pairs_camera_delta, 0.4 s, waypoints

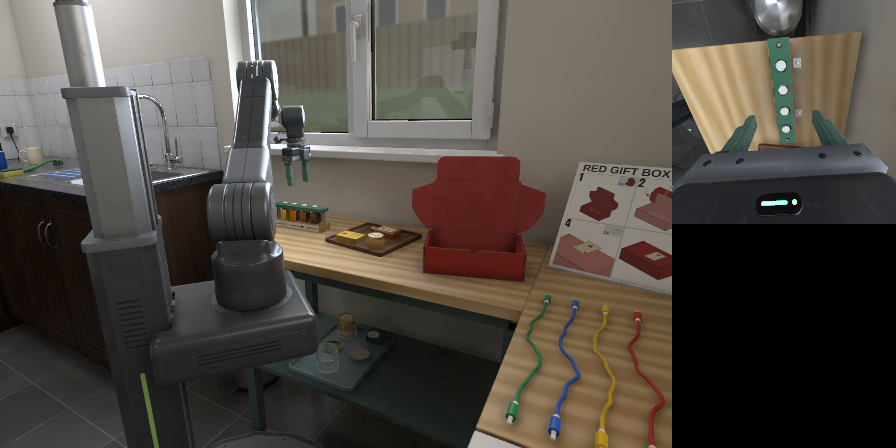R -137 -158 1506, 3 96 29, 53 -26 81, 80. Base. Camera 1208, -3 -96 -28

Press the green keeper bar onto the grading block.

position x=+0 y=-20 z=-6 rotation rx=-0.1 ry=+0.0 rz=+0.0 | base forward=+0 left=+0 turn_left=+0.0
